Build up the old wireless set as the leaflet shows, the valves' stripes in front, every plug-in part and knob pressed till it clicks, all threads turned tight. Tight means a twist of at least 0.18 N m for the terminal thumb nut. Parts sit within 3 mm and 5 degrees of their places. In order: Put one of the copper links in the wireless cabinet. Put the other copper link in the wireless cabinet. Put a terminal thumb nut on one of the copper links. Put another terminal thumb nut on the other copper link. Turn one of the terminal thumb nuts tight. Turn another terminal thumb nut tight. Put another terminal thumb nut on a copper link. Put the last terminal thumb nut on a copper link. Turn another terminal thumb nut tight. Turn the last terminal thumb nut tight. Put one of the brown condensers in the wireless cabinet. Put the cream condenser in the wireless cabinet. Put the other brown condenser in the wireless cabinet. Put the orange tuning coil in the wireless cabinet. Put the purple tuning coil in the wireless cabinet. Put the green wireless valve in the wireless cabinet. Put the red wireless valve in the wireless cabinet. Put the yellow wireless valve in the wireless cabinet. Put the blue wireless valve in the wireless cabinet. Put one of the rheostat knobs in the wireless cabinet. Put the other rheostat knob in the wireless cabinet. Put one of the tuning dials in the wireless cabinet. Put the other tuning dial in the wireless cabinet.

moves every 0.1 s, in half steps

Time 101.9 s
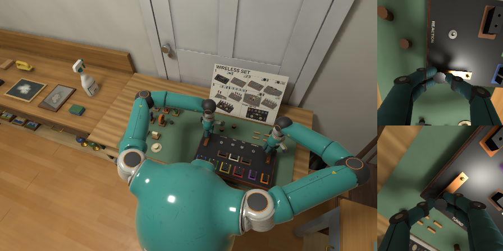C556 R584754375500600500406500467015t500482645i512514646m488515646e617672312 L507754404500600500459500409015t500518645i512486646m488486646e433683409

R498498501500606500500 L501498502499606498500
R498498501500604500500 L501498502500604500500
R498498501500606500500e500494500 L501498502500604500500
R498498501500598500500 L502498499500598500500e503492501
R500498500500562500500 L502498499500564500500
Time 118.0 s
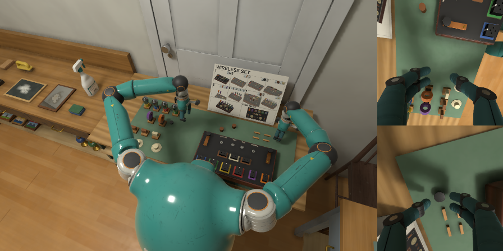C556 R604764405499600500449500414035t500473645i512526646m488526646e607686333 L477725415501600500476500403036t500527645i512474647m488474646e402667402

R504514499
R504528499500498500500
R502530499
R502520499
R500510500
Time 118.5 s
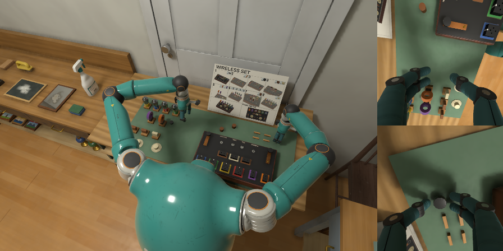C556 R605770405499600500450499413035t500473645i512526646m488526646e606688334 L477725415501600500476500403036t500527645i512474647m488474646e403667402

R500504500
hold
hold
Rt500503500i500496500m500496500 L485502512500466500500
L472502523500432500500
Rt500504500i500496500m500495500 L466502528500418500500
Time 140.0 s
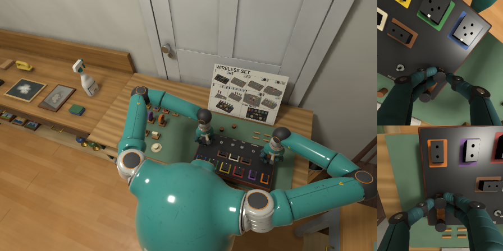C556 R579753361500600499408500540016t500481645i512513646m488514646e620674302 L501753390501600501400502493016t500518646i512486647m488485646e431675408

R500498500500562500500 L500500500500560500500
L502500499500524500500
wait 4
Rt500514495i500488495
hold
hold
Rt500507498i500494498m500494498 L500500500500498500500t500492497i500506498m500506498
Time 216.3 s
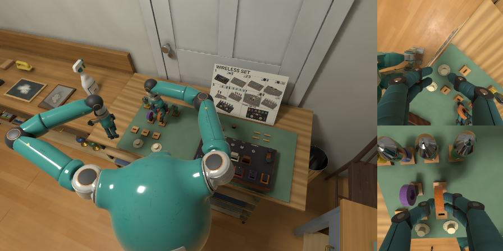C556 R435746439499600500594501466011t500484645i512512647m488513647e501686403 L386726396501600500471500596029t500523645i512478647m488477647e325661348

R514418497498502500500 L545504573500466500500
R523406492 L547504575502466500500
R537404490 L549506575502466500500
R552408485 L549508575500464500500
R568422481 L547512575500464500500
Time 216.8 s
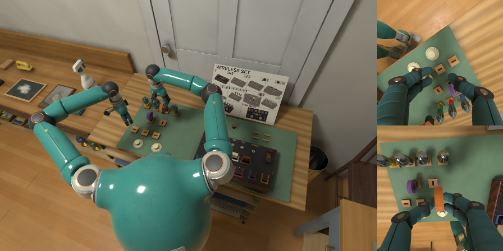C556 R444722436499600500594501465011t500484645i512512647m488513647e510673403 L399727416500600500442501581029t500523645i512478647m488477647e338663368

R581432476 L547514577502464500500
R589446473 L547516577502464500500
R593458473 L547520573502466498500
R597470471 L545530571502466498500
R601476470 L544540569502464500500
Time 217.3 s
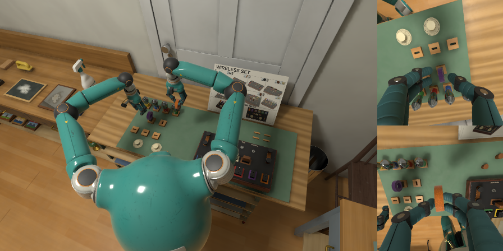C556 R469710428499600500594501465011t500484645i512512647m488513647e534666399 L411734436501600500418501558029t500523645i512478647m488477647e356668382

R597484471e588486464 L538548560502466500500
R587490474498500498500 L530554547502468500500
R573494477 L517558532502474500500
R556496483 L509550515502482500500
R537500490 L501536506500488500500
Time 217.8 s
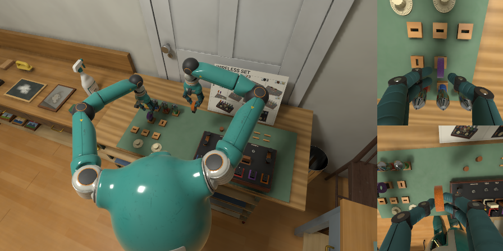C556 R489708422500600500594500465011t500484645i512512647m488513647e554665390 L417748445500600501407500537029t500523645i512478647m488477647e368676388

R517500496 L500518500
L500504500
hold
R498500500
hold
L500502500
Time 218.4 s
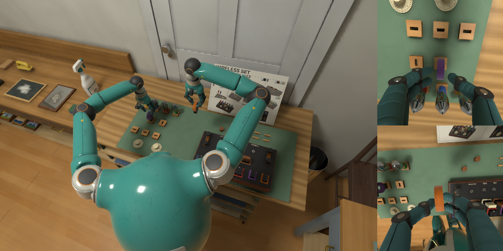C556 R490708422500600499594499465011t500484645i512512647m488513647e555665388 L417749445501600501407500536029t500523645i512478647m488477647e368677389

L500514502
L500528504
L500532504
L500526502502502500500
L500514500
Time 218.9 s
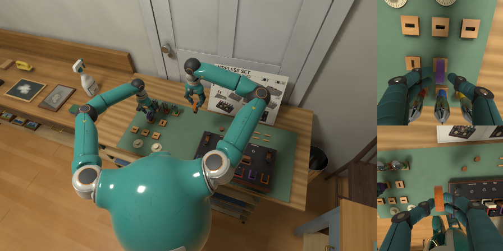C556 R490708422500600499594499465011t500484645i512512647m488513647e555665389 L417754446501600500407500536029t500523645i512478647m488477647e369681389

hold
hold
hold
Lt500495500i500505500m500505500
hold
Lt500495500i500505500m500505500
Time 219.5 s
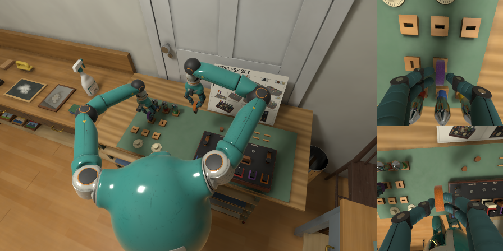C556 R490708422500600499594499465011t500484645i512512647m488513647e555665389 L417755446501600501407500536023t500520645i512481647m488480647e369681389

Lt500495500i500505500m500505500
Lt500495500i500505500m500505500
Lt500495500i500505500m500505500
Lt500499500i500501500m500506500
Lt500497499i500503499m500503499
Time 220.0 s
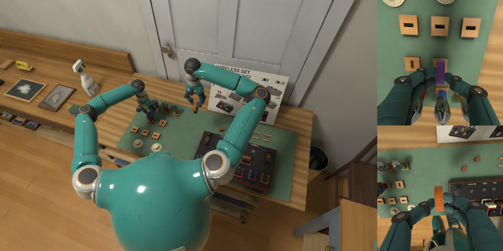C556 R490708422500600499594499465011t500484645i512512647m488513647e555665388 L417755446501600501407500536014t500516646i512485647m488486648e369681389

Lt500492496i500506497m500506497
Lt500486494i500510496m500508496
L500490500m500509496
L502472500
L502452500i500510496m500510496e502468498
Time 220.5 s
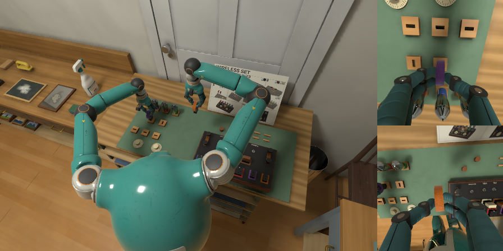C556 R490708422500600499594499465011t500484645i512512647m488513647e555665389 L417751446501600501407500536011t500514645i512486646m488486647e369680389

L500438500
L498426500498500500500
L500418500
L502414500
L500422498
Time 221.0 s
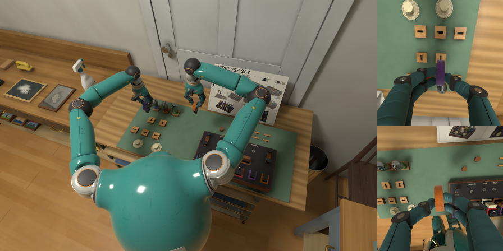C556 R490708422500600499594499465011t500484645i512512647m488513647e555664388 L417733446501600501407500536011t500514645i512486646m488486646e369669388

L500434498
L500448500498500500500
L500466500
L500484500
hold
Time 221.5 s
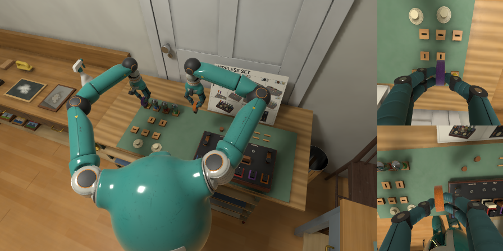C556 R490708422500600499594499465011t500484645i512512647m488513647e555664388 L417721446501600500407501536011t500514645i512486646m488486646e370663387

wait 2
B500500495
B500500485
B500500474
B500500465
B500499455
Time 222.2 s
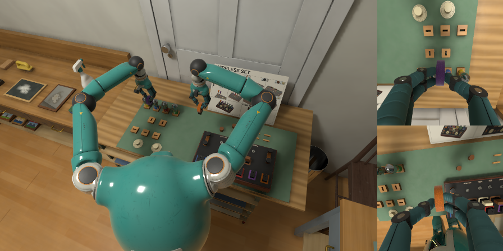C556 R496708420500600499592499460011t500484645i512512647m488513647e560664381 L425721448501600500409501541011t500514645i512486646m488486646e376663392

B500499446
B500500439
B500500433
B500500427
B500500424
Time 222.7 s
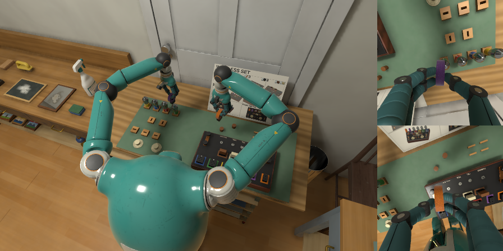C556 R523708406500600499579500439011t500484645i512512647m488513647e575664354 L460721451500600500422501563011t500514645i512486646m488486646e398663408

B500499421
B500499420
B500500420
B500500421
B500499425
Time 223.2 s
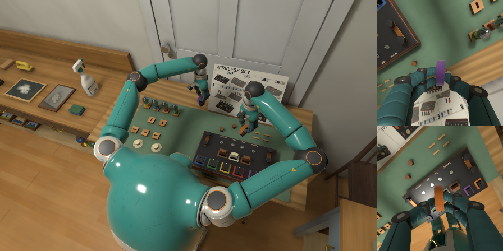C556 R547708383500600499560500420011t500484645i512512647m488513647e584664316 L499721443500600499442500581011t500514645i512486646m488486646e431663420

B500499430
B500500436
B500500442
B500500451
B500500460
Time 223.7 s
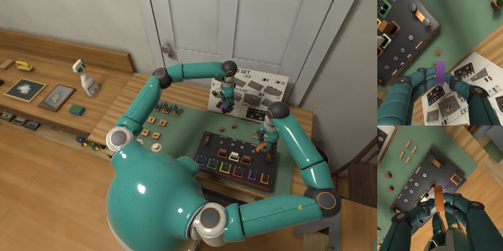C556 R564708356500600499537500407011t500484645i512512647m488513647e582664286 L533721427500600500465500594011t500514645i512486646m488486646e458663422

B500500469
B500500479
B500500490
hold
hold
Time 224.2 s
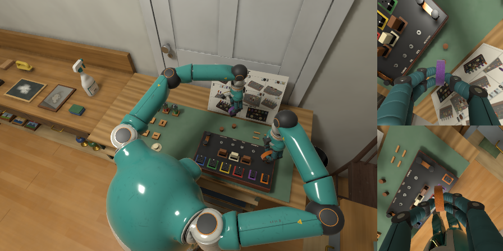C556 R567708349499600499530500405011t500484645i512512647m488513647e580664277 L541721421500600500471500596011t500514645i512486646m488486646e465663422

hold
hold
R519500480 L505500474500520500500
R539500459 L513500449500542500500
R554500441 L519500425500558500500
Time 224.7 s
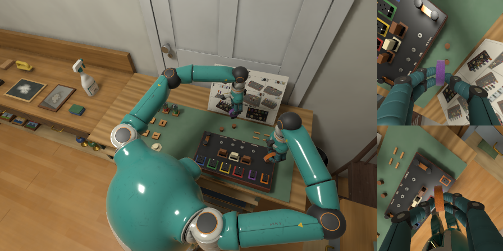C556 R571708345500600499531499405011t500484645i512512647m488513647e581665272 L542721416500600499486501599011t500514645i512486646m488486646e467663421

R563500431 L521500415500566500500
R573500420 L522502408500574500500
R579498415 L523502403500578500500
R580500413 L523504400500578500500
R576500418 L525504399500578500500
